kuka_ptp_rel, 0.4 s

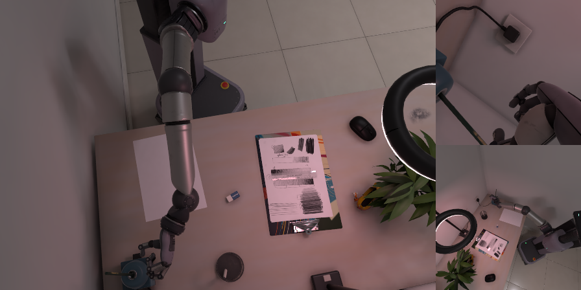R joints 133 44 -30 54 68 34 -139, 408 -770 968, -48 -83 -26, 86 -51 5, 24, tips 13 14 91, 14 64 91, 5 37 62, -9 34 55. Torso joints 636. Camera 555 -655 1851, -19 28 -94, 82 57 1

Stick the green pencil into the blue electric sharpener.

PTP_REL {A1 2.57, A2 -3.62, A3 0.47, A4 3.87, A5 1.66, A6 2.89, A7 -1.12}
